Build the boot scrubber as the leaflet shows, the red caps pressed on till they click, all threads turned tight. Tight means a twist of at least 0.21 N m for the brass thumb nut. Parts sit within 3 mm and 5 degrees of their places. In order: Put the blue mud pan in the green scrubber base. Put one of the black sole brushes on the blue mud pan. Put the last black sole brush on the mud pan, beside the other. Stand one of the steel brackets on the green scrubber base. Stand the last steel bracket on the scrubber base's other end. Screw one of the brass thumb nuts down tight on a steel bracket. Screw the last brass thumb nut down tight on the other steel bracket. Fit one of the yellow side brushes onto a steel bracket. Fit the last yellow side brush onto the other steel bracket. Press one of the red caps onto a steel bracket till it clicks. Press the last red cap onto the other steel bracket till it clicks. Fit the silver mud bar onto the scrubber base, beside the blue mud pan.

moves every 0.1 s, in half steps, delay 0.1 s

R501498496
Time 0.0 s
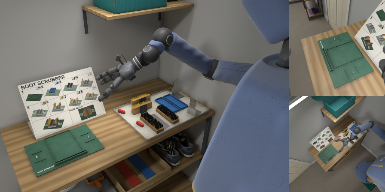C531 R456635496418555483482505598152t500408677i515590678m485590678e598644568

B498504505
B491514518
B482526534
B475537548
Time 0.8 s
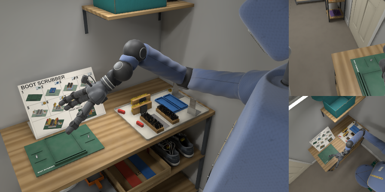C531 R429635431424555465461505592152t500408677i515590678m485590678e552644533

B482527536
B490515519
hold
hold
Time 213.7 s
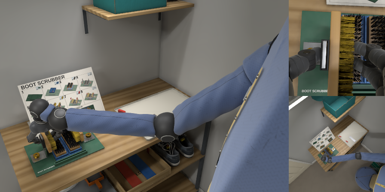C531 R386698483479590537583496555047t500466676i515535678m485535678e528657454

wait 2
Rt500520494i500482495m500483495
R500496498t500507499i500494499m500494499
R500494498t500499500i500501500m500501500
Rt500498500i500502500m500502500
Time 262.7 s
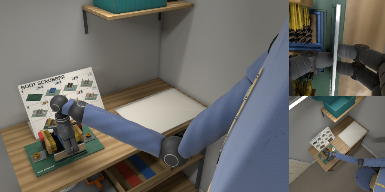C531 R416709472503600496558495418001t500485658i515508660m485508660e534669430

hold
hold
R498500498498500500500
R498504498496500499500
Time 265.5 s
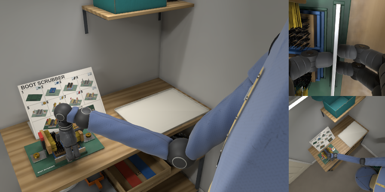C531 R416715473496600505558506419001t500485658i515508659m485508660e542673433

R501496496t500506498i500495498m500494497
R501494496t500502499i500498499m500498499
Rt500499500i500501500m500501500
R501494496502500500500t500498500i500502500m500502500
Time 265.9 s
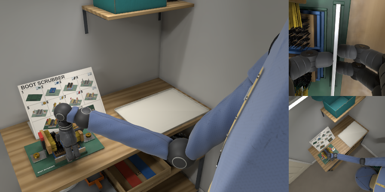C531 R416715472496600505558506419003t500484659i515509660m485509661e542673433

R501490496t500497499i500503499m500503499
R500484498t500496499i500504499m500504499
R500468498t500495500i500507500m500507500
R500454498
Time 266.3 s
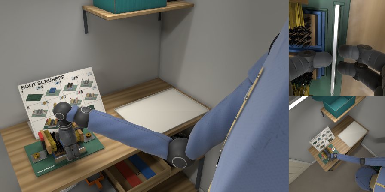C531 R416711472496600505558507419012t500479658i515513659m485513660e541672433

R500450498t500501500i500504501m500504500
R501458496500500500500t500503500
R501474496
R500488498
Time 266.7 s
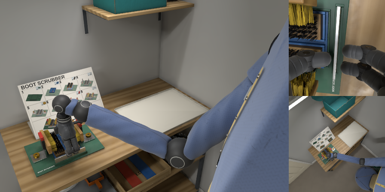C531 R416703472495600505558507419014t500480658i515517660m485517660e539672432

hold
hold
hold
hold
R506480497503500508500t500492500i500509500m500509500
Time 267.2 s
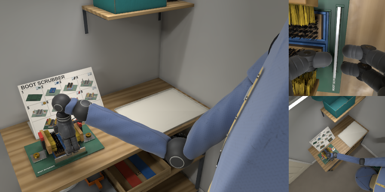C531 R416703472495600505558507419014t500481658i515517660m485517660e539671432

R510466497506500519500t500484501i500517500m500517500
R518464500507500527500t500481506i500524512m500524512
R522470501508500533500t500478516i500522516m500522516
R524474501510500535500t500478516i500516513m500516513
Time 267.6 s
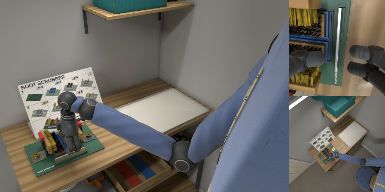C531 R418697473480598509555519419050t500464663i515537667m485537667e550678429

R522474501512500536500i500511507m500511507
R522476503514500536500i500507504m500507504
R522476503514500536500m500504502
R524476503514500536500
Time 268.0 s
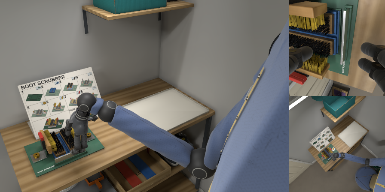C531 R422692474456588518548540422085t500445677i515552678m485552678e569685432

R522476501512500534500e597520545
R518480500512500532500e590512552
R516484500511500528500e580504556
R512488500509500521500e564496554
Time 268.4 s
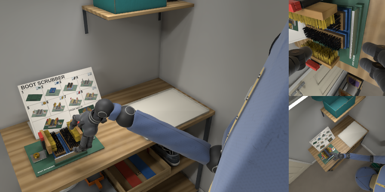C531 R426687475437573525536557426085t500445676i515553678m485553678e589688445

R508494499506500515500e547494540
R504498497503500508500e526498519
R502498496501498504500
hold
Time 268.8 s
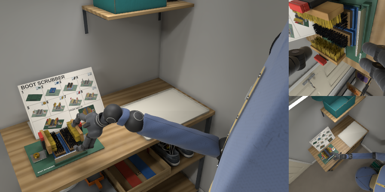C531 R427686475431566528530562428085t500445676i515553678m485553678e595687451

hold
hold
R500498498
hold
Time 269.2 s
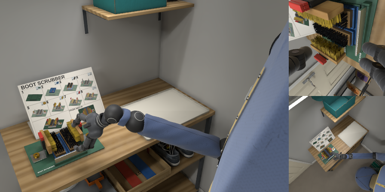C531 R427686475430566528531563428085t500445676i515553678m485553678e595687451

R502498498
R502498498
R500498498
hold
hold
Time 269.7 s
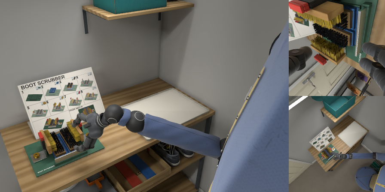C531 R427686475430566528531563428085t500445676i515553678m485553678e596687451

hold
hold
hold
hold
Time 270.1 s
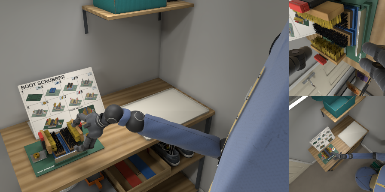C531 R427686475430566528531563428085t500445676i515553678m485553678e596687451

hold
hold
hold
hold
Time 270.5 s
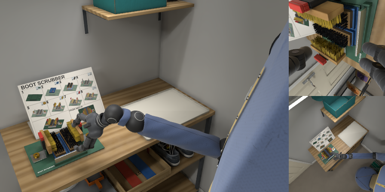C531 R427686475430566528531563428085t500445676i515553678m485553678e596687451

done
